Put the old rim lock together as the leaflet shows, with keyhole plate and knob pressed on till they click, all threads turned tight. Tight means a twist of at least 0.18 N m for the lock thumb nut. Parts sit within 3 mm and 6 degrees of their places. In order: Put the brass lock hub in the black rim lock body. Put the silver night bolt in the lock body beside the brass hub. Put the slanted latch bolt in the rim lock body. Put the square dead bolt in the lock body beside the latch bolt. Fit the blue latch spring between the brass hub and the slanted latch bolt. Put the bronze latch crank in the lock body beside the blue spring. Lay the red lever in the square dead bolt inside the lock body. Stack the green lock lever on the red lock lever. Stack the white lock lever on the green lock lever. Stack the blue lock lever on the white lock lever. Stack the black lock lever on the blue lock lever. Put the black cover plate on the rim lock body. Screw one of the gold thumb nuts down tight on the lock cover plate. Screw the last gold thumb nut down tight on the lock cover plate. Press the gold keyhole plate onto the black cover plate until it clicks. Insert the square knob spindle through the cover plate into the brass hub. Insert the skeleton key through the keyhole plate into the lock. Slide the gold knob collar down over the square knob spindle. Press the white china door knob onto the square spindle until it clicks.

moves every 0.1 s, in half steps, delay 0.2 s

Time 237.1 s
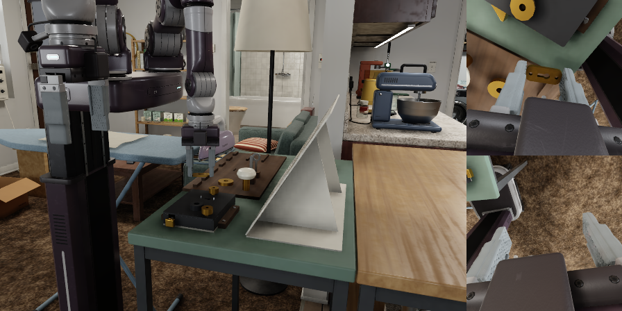C514 R441527388501600500479500402094e431416431 L481571479500600500401500486044e473447493

L506500471498404499500
L506502473498404499500
L505502474498406501500
L505502474498406501500
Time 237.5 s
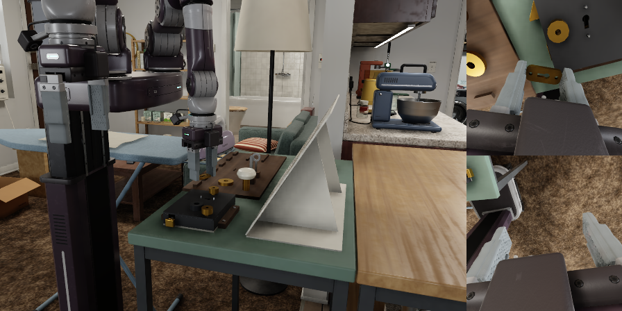C514 R441527388501600500479500402094e432415430 L482571473500600500435500424044e473448492

L508500473500404500500
L506500473500404500500
L506502473500406500500
L506502473498406499500
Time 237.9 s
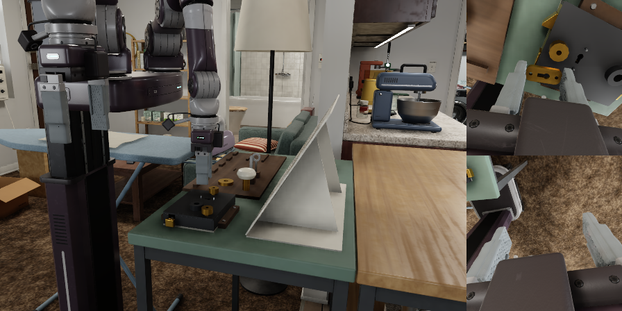C514 R441527388501600500479500402094e432415430 L484571467500600500499500400044e472450491

L506500473498406499500
L505500474498410499500
L504502478500416500500
L505506483500432500500
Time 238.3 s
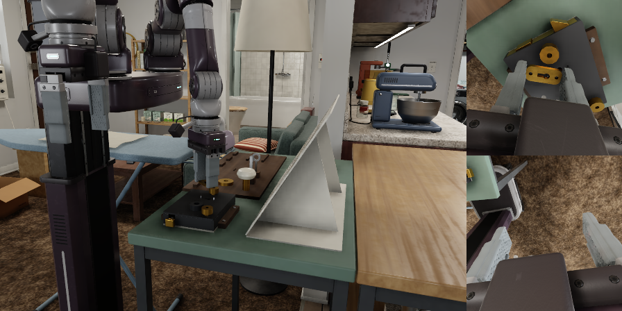C514 R441527388501600500479500402094e432415430 L486571461500600499564499423044e472452490

L504514487500452500500
L502520492498470499500
L500522500498486499500
L499514502
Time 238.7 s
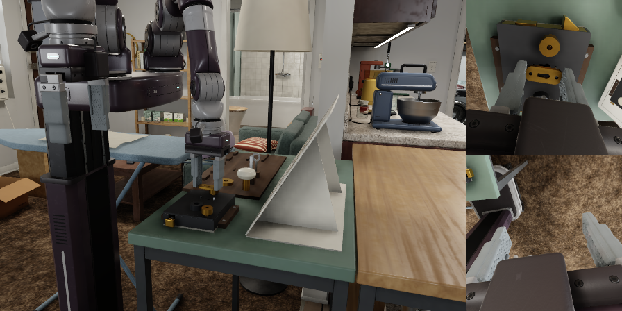C514 R441527388501600500479500402094e432415430 L487572456500600500593500463044e472456489

hold
L498502501500500500500
hold
hold
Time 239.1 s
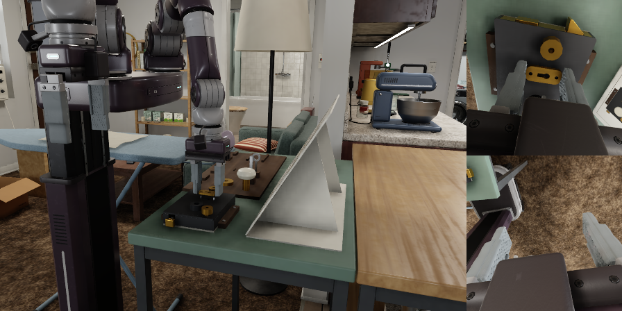C514 R441527388501600500479500402094e432415430 L487575456500600499595499469044e472458488

L499504502500498500500
L499506502
L498508501
L498510501
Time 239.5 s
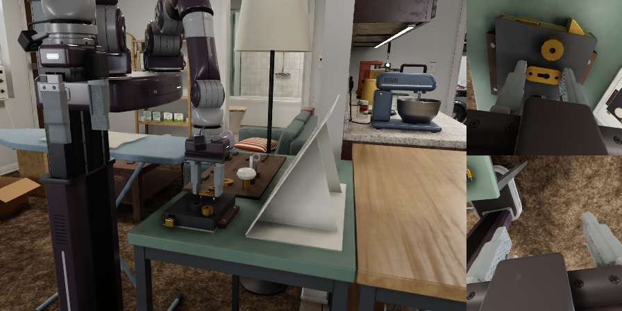C514 R441527388501600500479500402094e432415430 L487576456500600500595500470044e472458488

L499510502
L499510502
L499508502
hold
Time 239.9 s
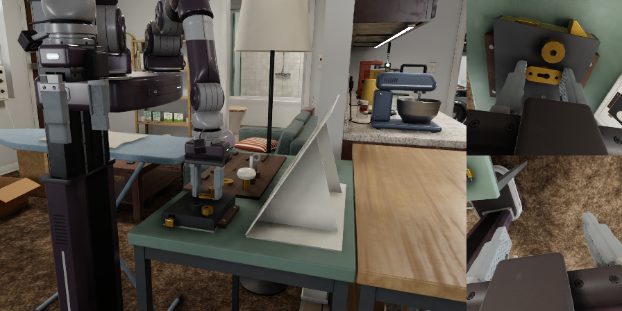C514 R441527388501600500479500402094e432415430 L487577456500600499595500470044e472460487

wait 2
L499506502
L499510502
L499512504
L499516504
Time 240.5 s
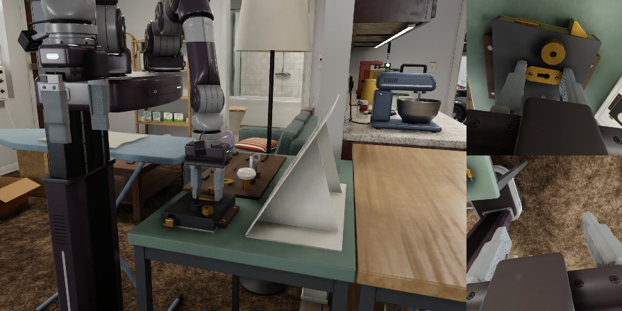C514 R441527388501600500479500402094e432415430 L487578456500600499595500470044e472461487

hold
hold
L498506501
L498500501
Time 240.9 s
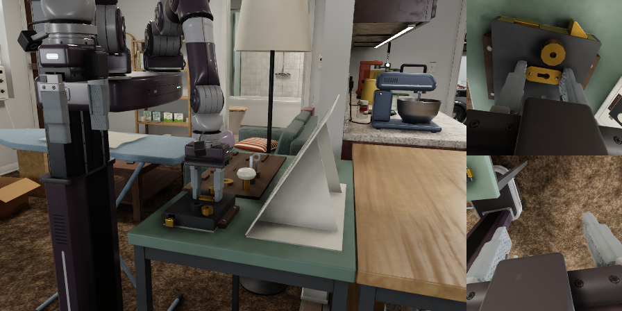C514 R441527388501600500479500402094e432415430 L487578456501600499595499470044e472461487

L497498503
hold
hold
L498498501500500500510
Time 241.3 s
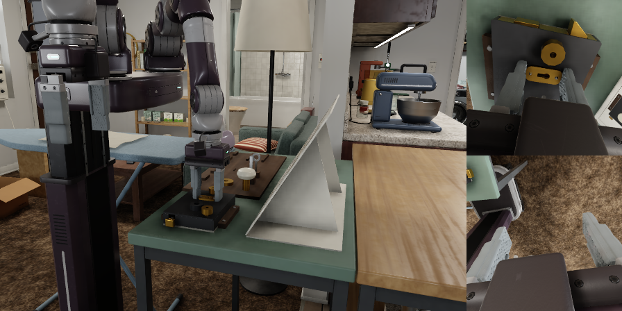C514 R441527388501600500479500402094e432415430 L487578456501600499595499470044e472461487

L498498501500500500505
hold
L499500504
hold
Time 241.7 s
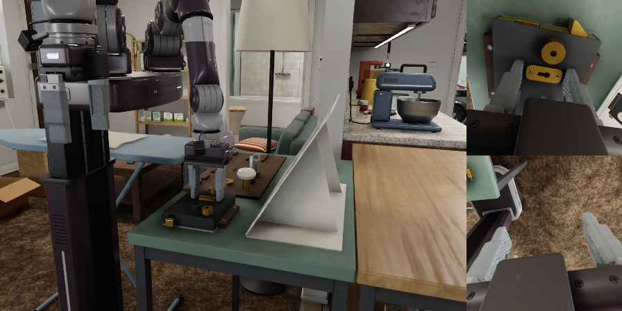C514 R441527388501600500479500402094e432415430 L487578456501600499595499470049e472461487

L499494502
L499484504
L502466507
L506446514
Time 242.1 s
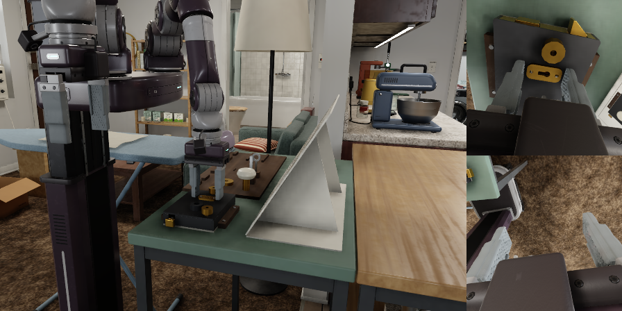C514 R441527388501600500479500402094e432415430 L487577456501600499595499470049e472460487

L516432532
L529430550
L544444573
L553462592
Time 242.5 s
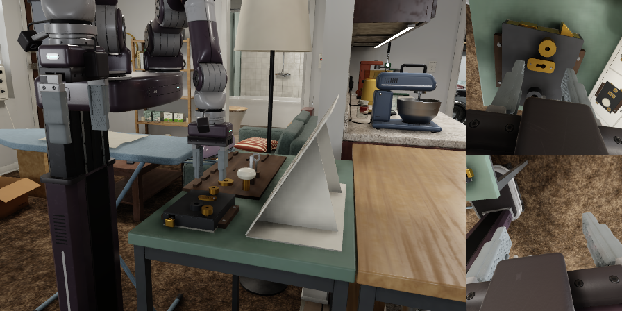C514 R441527388501600500479500402094e432415430 L489565460501600499595499470049e473450492

L558480604
L561494607502502501500
L561502607
L559506600
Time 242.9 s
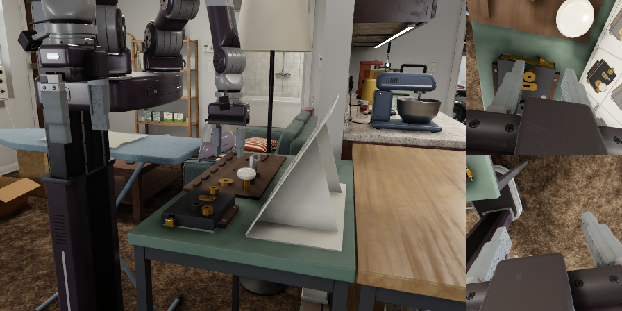C514 R441527388501600500479500402094e432415430 L500557479500600499595499470049e480439503

L548510587
L538514569
L524514546
L513512527
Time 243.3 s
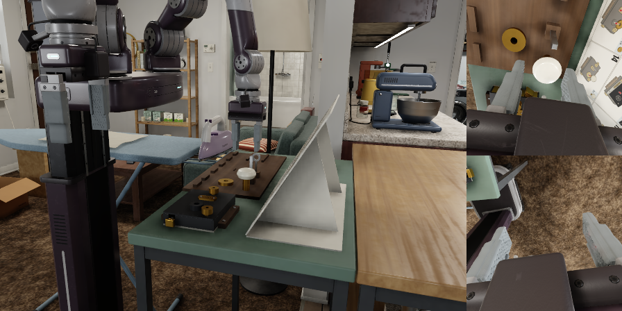C514 R441527388501600500479500402094e431415430 L511558499500600499595500470049e491437514

L505508512
hold
hold
hold
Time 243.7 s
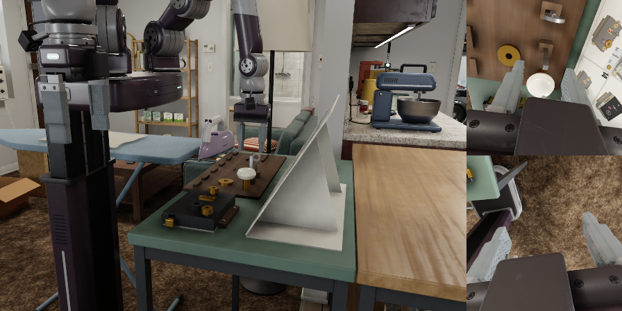C514 R441527388501600500479500402094e431415430 L514560503500600499595500469049e495438518

L499506504500500500472
L501512504
L501522504
L499530502
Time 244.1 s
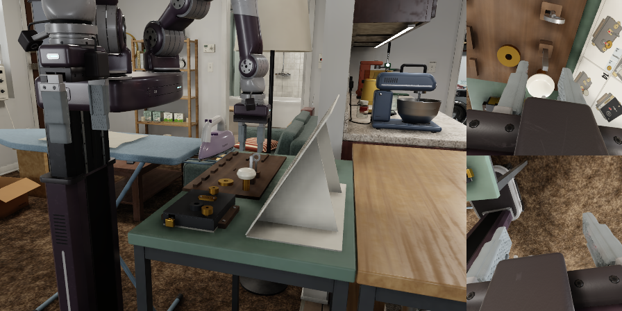C514 R441527388501600500479500402094e432415430 L514561503500600500595500469025e495438517

L498536501
L498534501
L499526504
L499514502
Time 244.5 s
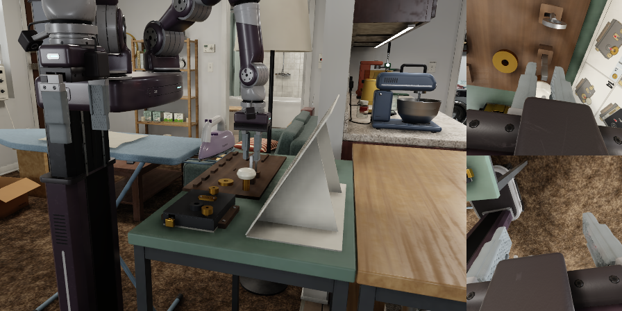C514 R441527388501600500479500402094e432415430 L514567503500600500595500469021e498443516

hold
L498504501
hold
hold
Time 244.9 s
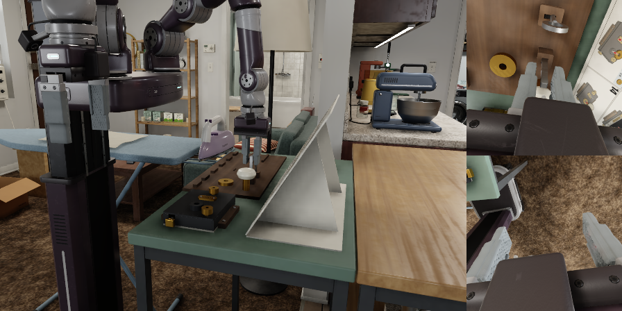C514 R441527388501600500479500402094e431415430 L514569503500600500595500469021e499446515

L499500502500500500478
hold
hold
hold
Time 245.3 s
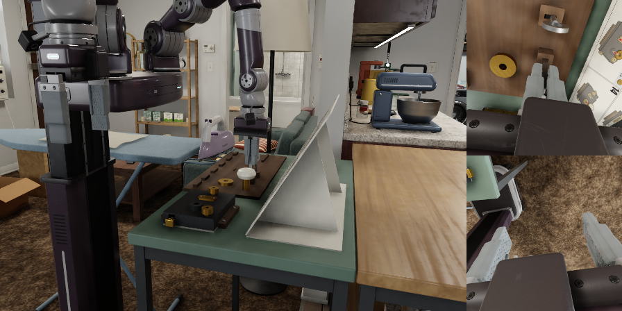C514 R441527388501600500479500402094e432415430 L514570503500600500595500469007e499446515

L499500504
L499492504
L498480501
L498458501
L498440501
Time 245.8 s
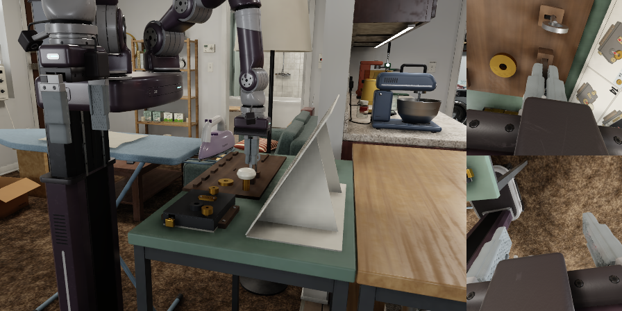C514 R441527388501600500479500402094e431415430 L514569504500600500595500469006e499445515

L498434501
L495440496
L488460482
L479480465
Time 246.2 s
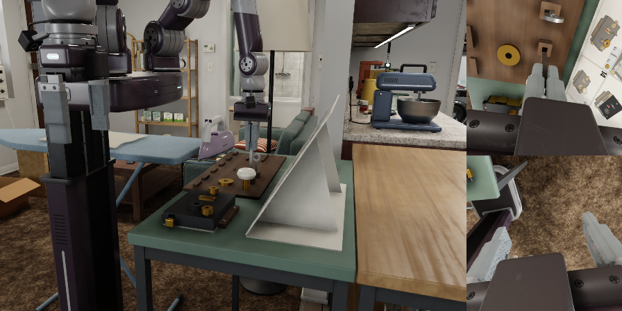C514 R441527388501600500479500402094e431415430 L514557503500600500595500470006e494436518

L466494438
L454500414
L442502396
L436502388
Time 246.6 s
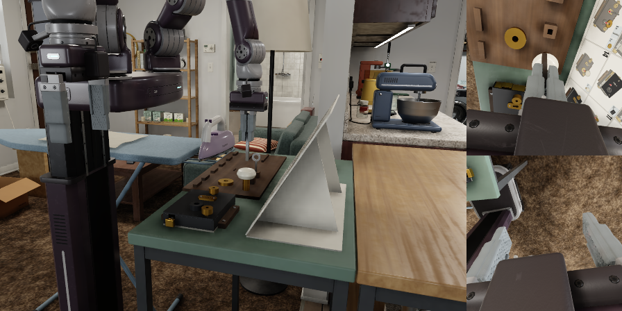C514 R441527388501600500479500402094e432415430 L510551495500600500595500470006e488432515

L433502385
L434502383
L436504384
L438512389
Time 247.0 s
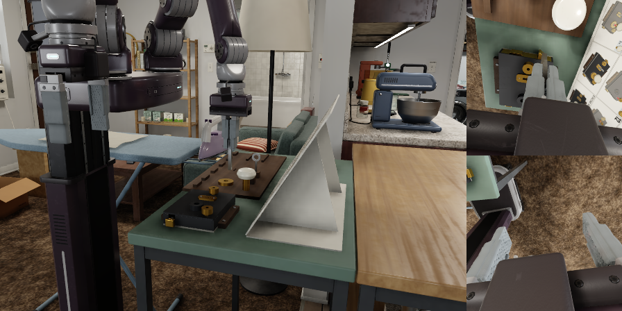C514 R441527388501600500479500402094e432415430 L498551472501600501595500470006e477436503

L447526404
L458538423498500501500
L473536449
L485528473
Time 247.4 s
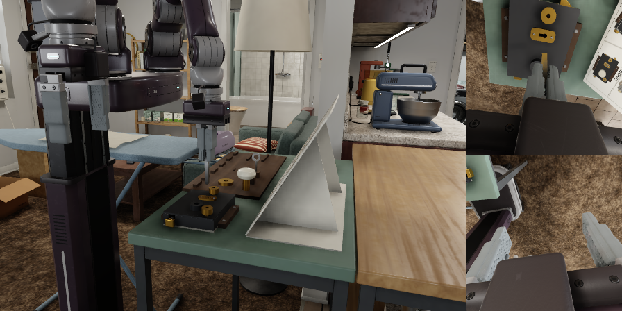C514 R441527388501600500479500402094e432415430 L486554448501600501595500470006e468446492

L493516490
hold
hold
hold
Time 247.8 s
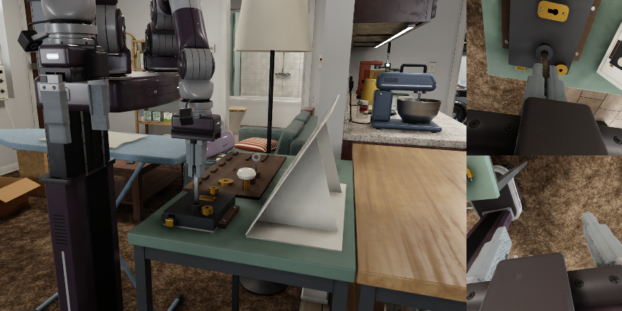C514 R441527388501600500479500402094e432415430 L482559441500600500595500470006e466454487

L499502502
L499506502
L499510502
L499512504
L499512504
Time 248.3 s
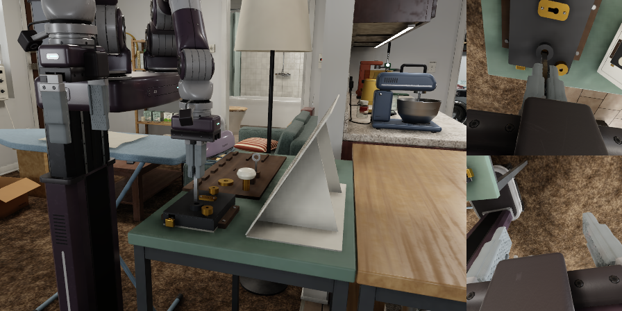C514 R441527388501600500479500402094e431415430 L482560440500600500595500470006e466454487

L499512502
L499510502
L499510502
L499512502
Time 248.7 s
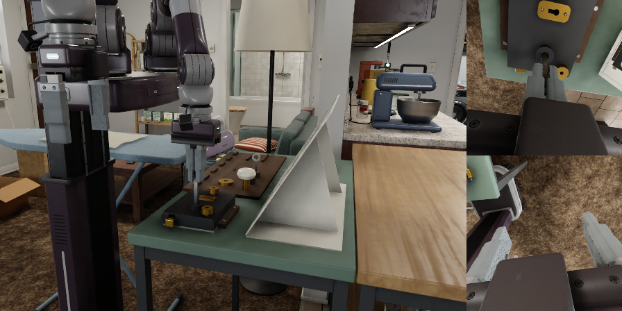C514 R441527388501600500479500402094e432415430 L482562441500600500595500470006e466456487

L499512502
L499512502
L499512502
L499512502
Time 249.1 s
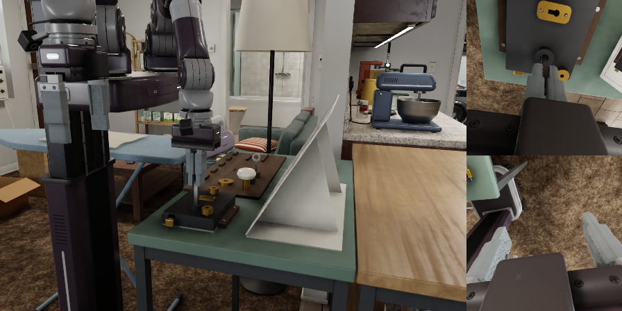C514 R441527388501600500479500402094e432415430 L482564441500600500595500470006e466458486

L499512502
L499512504
L499512504
L499512504
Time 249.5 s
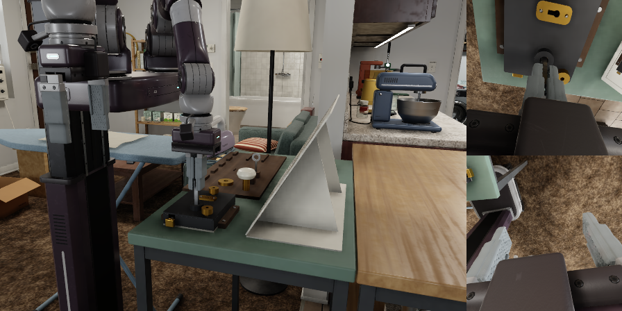C514 R441527388501600500479500402094e432415430 L482567440500600500595500470006e466459485

L499512502
L499512502
L499512502
L499508502
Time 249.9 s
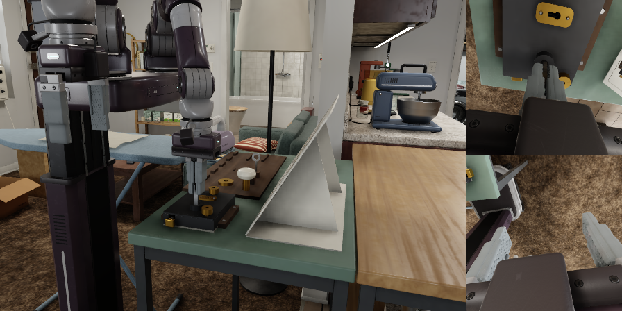C514 R441527388501600500479500402094e432415430 L482569441500600500595500470006e467461485

L499504502
hold
hold
L499502502501500498511
hold
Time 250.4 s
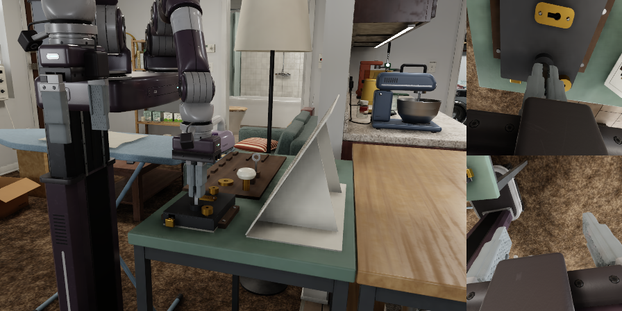C514 R441527388501600500479500402094e432415430 L482571441500600500595500470006e467463485

hold
hold
L497500503
L497492503
L499480502
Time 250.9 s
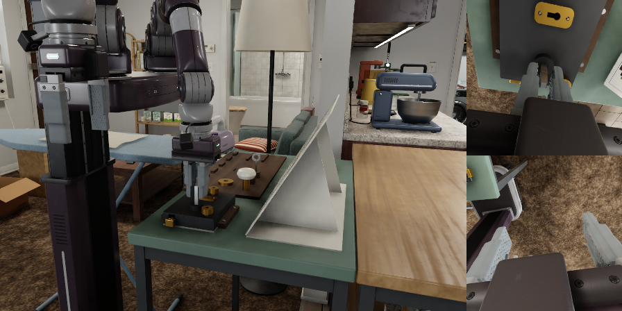C514 R441527388501600500479500402094e432415430 L482571440501600500595499470017e466463485

L501460504500502500500
L502444509500504500500
L508444523500512500500
L519458543500524500500
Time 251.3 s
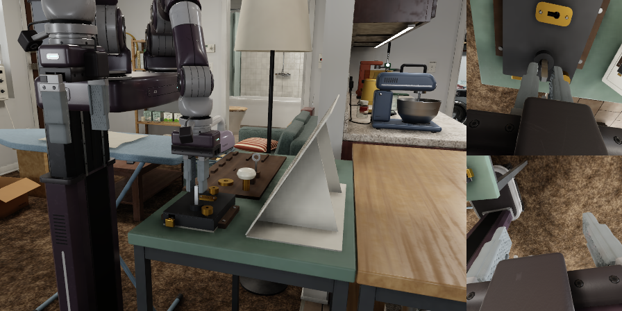C514 R441527388501600500479500402094e432415430 L482566441501600500595499469017e466459486

L532478570499538502500
L544492592502552501500
L554498609502562501500
L559502619500568500500
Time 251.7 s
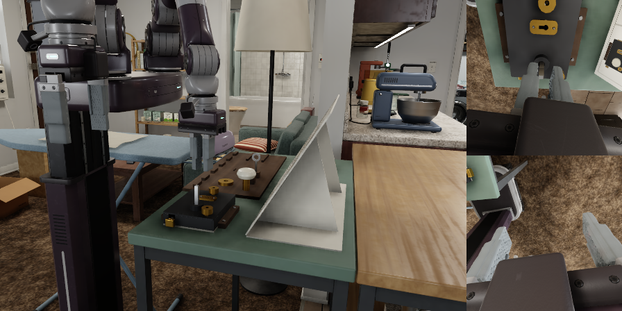C514 R441527388501600500479500402094e432415430 L486557449501600499589499454017e469447491

L560502623500570500500
L558502625502572499500
L558502625502572499500
L558502625502572499500
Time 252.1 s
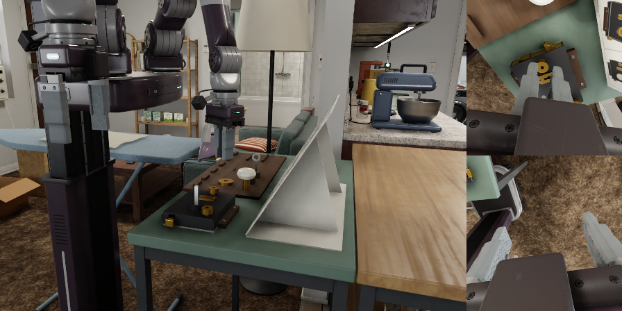C514 R441527388501600500479500402094e431415430 L498557473500600499557499418017e479439502

L558502623502570501500
L556504618502568501500
L549510604501558498500
L538518584501546498500
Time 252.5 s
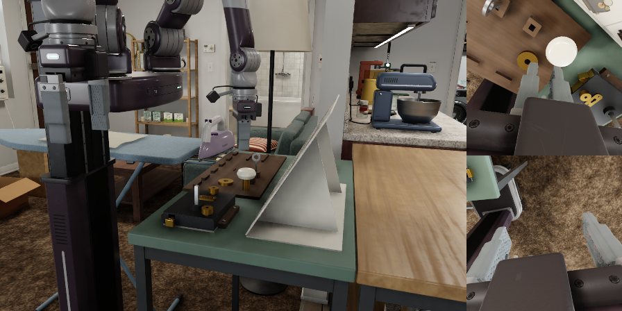C514 R441527388501600500479500402094e431415430 L510557499500600499508499400017e490435516

Re499498504 L526522555502532499500e534510526
L513522533502518499500
L506516514
L500508506501502498500
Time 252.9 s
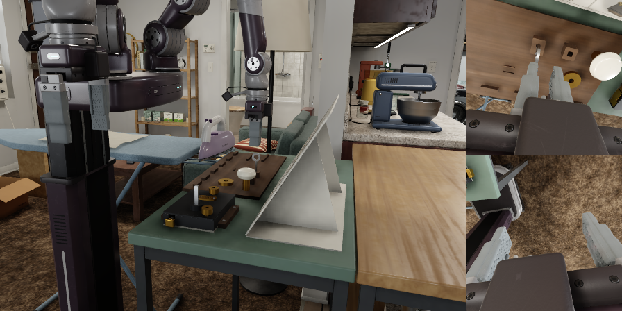C514 R441527388501600500479500402094e431416430 L518559516500600499473499404017e499437526

L499502504
hold
hold
L499506502
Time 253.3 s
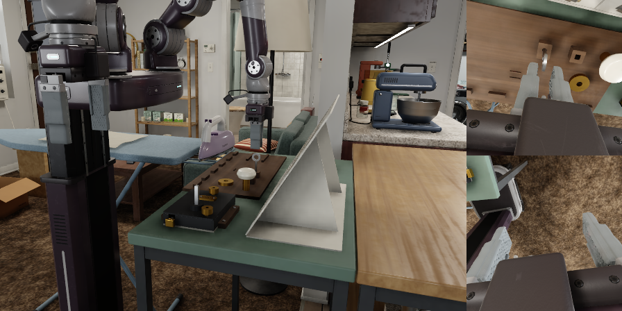C514 R441527388501600500479500402094e431415430 L519561518500600500470500405017e501438527

L499512502500502500500
L499522502
L499530502500500500500
L499534502
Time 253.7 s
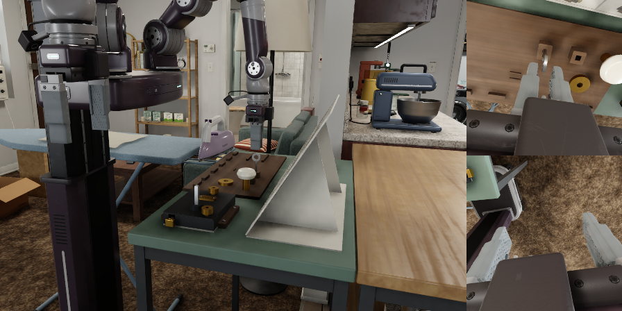C514 R441527388501600500479500402094e431415430 L519562518500600500470500405017e501439526

L499534502
L497526503
L499516502
hold
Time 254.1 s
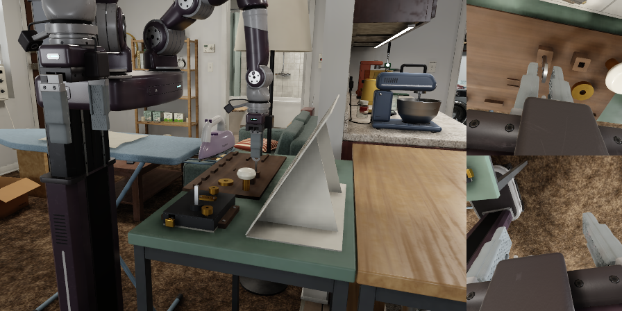C514 R441527388501600500479500402094e431415430 L519569518500600500470500405017e504445525

hold
hold
L497502503500500500482
hold
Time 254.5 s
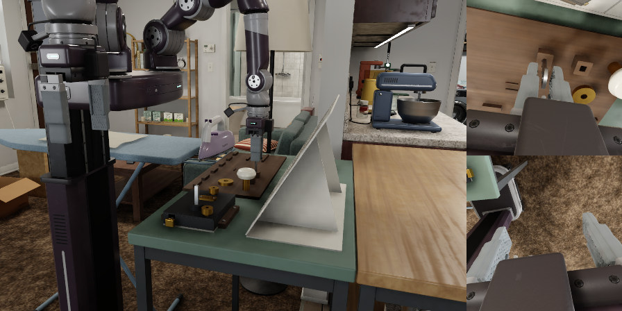C514 R441527388501600500479500402094e431415430 L519571518500600500470500405017e505446524

L499502502
hold
L499496502
L498488501
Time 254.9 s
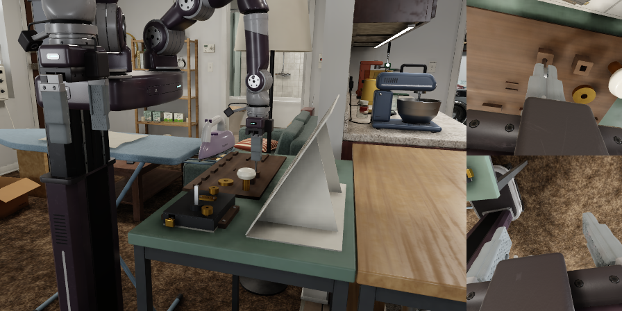C514 R441527388501600500479500402094e431415430 L519571518500600500470500405003e505446524

L498470501
L497448503
L496436499
L492436491
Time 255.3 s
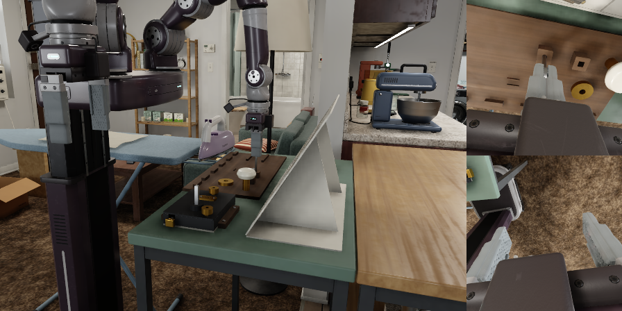C514 R441527388501600500479500402094e431415430 L519566518500600500470500405003e504443525

L484448475
L475470451
L459488426
L448496406
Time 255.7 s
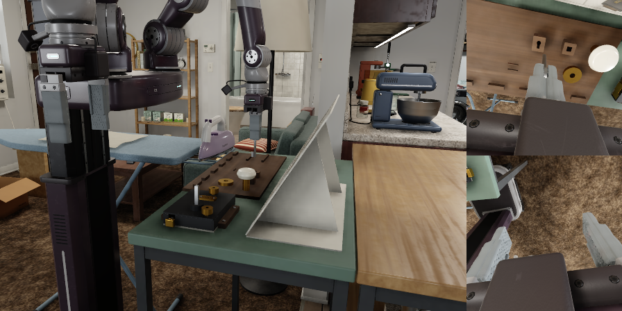C514 R441527388501600500479500402094e431415430 L517553514501600500470500405003e496432527

L440500391
L435502386
L436502382
L436502382
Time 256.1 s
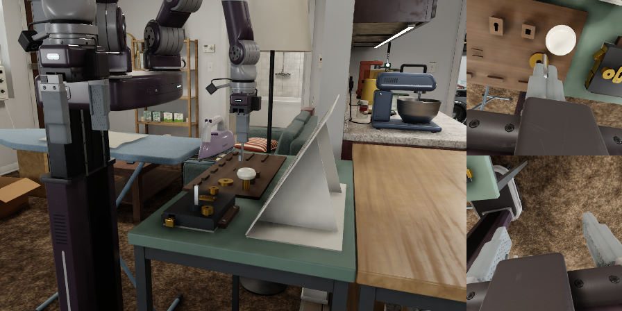C514 R441527388501600500479500402094e432415430 L506552493501600501470501405003e487432515

L439508387
L442514396496500501500
L452526413
L464542436
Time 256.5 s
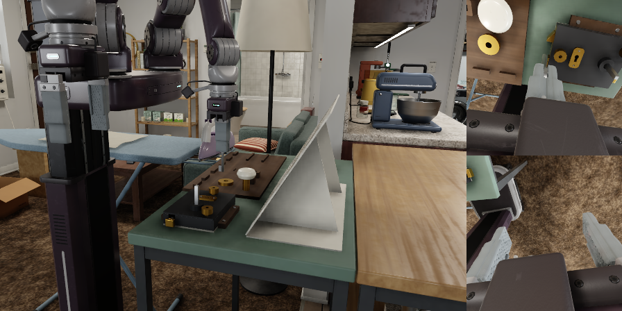C514 R441527388501600500479500402094e432415430 L494553468501600501470501405003e476437502

L478544460
L488534482
L495520494
L499510502
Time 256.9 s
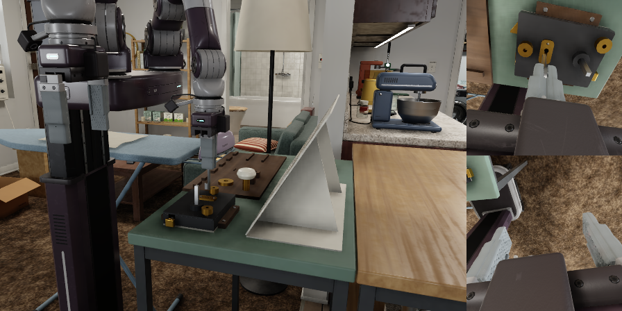C514 R441527388501600500479500402094e432415430 L487560456500600500470500405003e471446493

hold
L499502502
hold
L499504502
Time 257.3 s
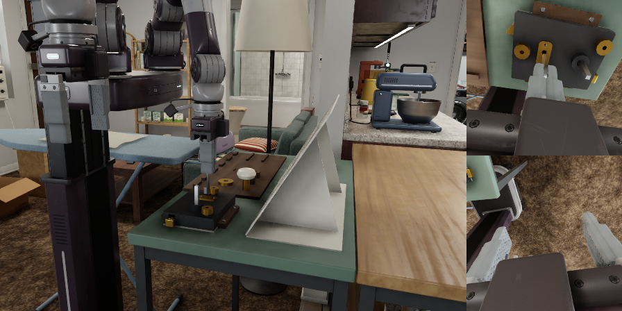C514 R441527388501600500479500402094e432415430 L487562456500600499470499405003e471448492

L501506502
L501508504
L499510504
L499512502
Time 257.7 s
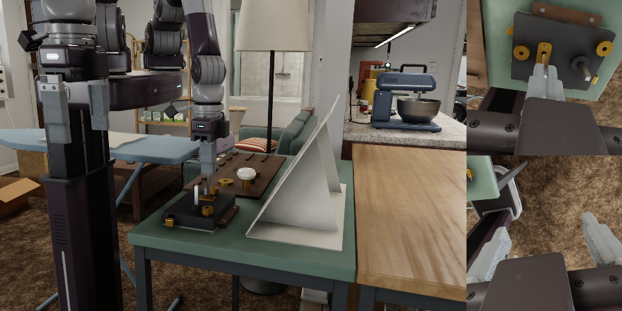C514 R441527388501600500479500402094e431415430 L487563455500600499470500405003e471448492

L499512502
L499514502
L499514502
L499512502
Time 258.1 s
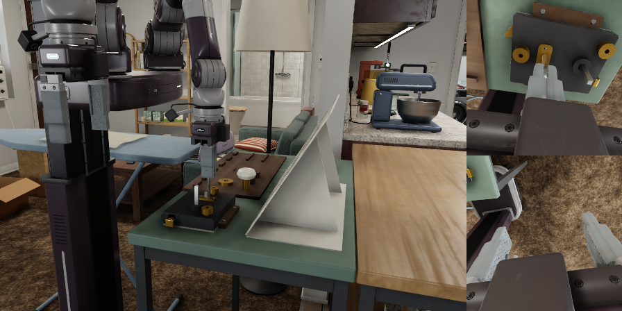C514 R441527388501600500479500402094e431415430 L488565455500600500470500405003e471450491

L498510501
L498512501
L498514501
L498512501
